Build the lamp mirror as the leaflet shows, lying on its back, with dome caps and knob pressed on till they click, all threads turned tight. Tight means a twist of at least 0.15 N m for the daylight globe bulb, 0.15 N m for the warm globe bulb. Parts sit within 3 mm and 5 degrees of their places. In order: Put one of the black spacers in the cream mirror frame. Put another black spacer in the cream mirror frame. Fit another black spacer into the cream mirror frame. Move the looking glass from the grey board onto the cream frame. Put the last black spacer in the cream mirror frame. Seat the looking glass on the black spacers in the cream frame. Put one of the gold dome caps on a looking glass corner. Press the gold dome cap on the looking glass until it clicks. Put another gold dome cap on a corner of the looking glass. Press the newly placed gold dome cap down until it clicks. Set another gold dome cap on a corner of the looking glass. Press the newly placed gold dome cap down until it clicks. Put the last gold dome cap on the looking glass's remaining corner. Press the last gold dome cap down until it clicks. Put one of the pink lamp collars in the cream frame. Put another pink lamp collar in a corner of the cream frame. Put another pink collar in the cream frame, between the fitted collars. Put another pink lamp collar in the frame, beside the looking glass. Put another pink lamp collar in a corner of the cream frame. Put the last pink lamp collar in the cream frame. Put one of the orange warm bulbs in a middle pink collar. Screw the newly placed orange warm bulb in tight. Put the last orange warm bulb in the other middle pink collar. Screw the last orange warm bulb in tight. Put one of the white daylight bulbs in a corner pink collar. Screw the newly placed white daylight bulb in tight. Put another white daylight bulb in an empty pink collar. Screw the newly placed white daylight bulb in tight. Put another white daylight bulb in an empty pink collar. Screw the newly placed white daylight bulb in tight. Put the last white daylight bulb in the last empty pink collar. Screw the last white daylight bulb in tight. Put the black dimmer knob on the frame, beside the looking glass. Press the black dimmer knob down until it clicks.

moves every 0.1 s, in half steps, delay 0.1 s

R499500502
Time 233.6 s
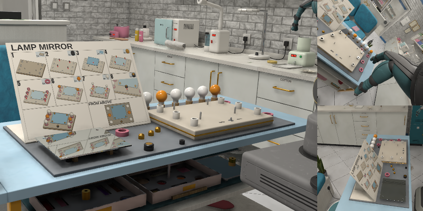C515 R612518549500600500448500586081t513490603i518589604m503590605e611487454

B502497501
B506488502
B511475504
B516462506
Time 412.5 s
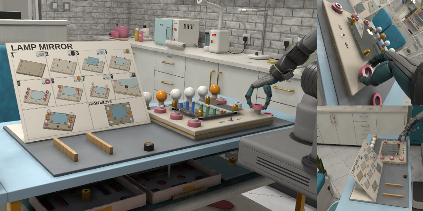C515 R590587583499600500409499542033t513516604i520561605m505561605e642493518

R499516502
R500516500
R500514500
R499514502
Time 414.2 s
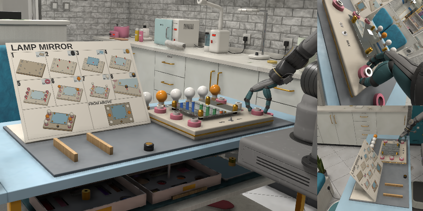C515 R590589583499600500409499542042t513511605i520566605m505566605e643494520

R513454520500526500500
R528466540500552500500
R539484558500576500500
R551502574500596500500
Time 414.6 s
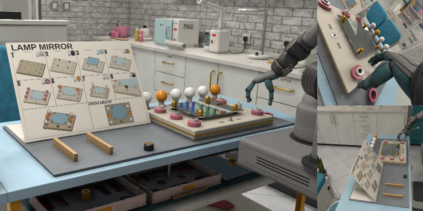C515 R592582587500600500417500556061t513503605i520576605m505576605e639491515

R554514579498604499500
R549518569500592500500
R540516556501574498500
R531514545502558499500
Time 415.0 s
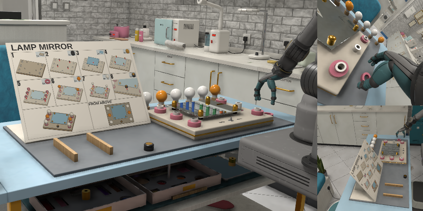C515 R600584598499600499457501590062t513502605i520576605m505577605e627487516

R527514537502548499500
R521518533502542499500
R519522528502536499500
R513518520502524499500
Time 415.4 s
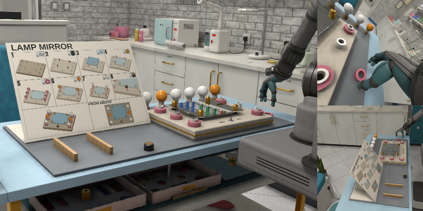C515 R605587603499600500483500598062t513502605i520576605m505577605e619487521

hold
hold
hold
hold
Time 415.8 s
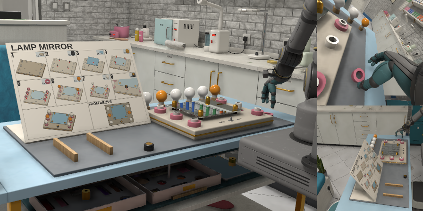C515 R606589605500600501491499600062t513502605i520576605m505577605e615487524

hold
R500522500498502499500t500504500i500496500m500496500
R500544500t500505500i500497500m500498500
R500560500t500501500i500498500
R500558500t500503500i500498500m500498500
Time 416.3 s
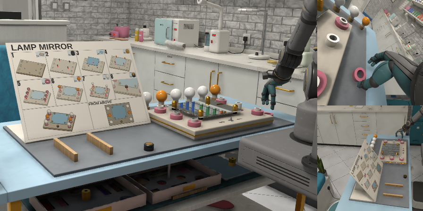C515 R606591605500600500491500600057t513505605i520574605m505574605e615488526

R500540500t500510500i500494500m500494499
R500522500t500503500i500498500m500498500
Rt500498500i500501500
hold
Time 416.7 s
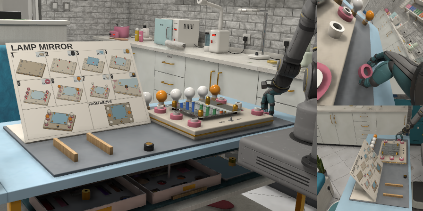C515 R606599605500600500491500600047t513511605i520570605m505571605e617490532

Rm500501500
hold
Rt500504500i500495500m500495500
R500502500
Ri500495500m500495500
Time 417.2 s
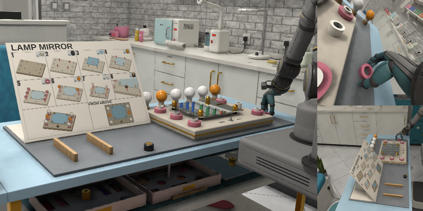C515 R606599605500600500491500600053t513507605i520572605m505571605e617490532

Rt500504500i500495500m500495500
Rt500504500i500495500m500495500
R499500502t500504500i500495500m500495500
Rt500504500i500495500m500495500
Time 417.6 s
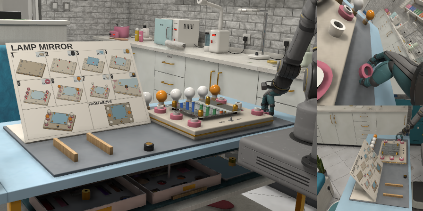C515 R606599605500600500491500600041t513512605i520565605m505565605e617490532

Rt500504500i500495500m500495500
Rt500501500i500499500m500499500
Rt500509498i499497499m500497498
Rt501516497i499494499m500494498
Rt501520496i499491498m500491497
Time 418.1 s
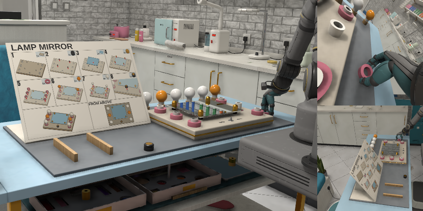C515 R606599605500600500491500600036t513513605i520561605m505561605e617490532

R500496500
R498480499t501519496i499489498m500489497
R492458500500498500500
R468436497500490500500
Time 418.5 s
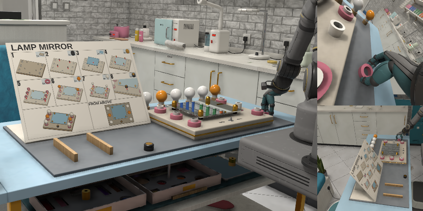C515 R606599605500600500491500600034t513515604i520561605m505561605e617490532

R437422494500482500500
R401420489500474500500
R377426487498468499500
R373444485498468499500
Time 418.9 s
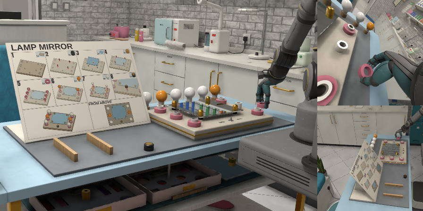C515 R598588604500600500484500599033t513515604i520561605m505560605e613487523

R387466486498470499500
R419498491500480500500t502520495m500491497
R450518493499488502500
R475524499499494502500
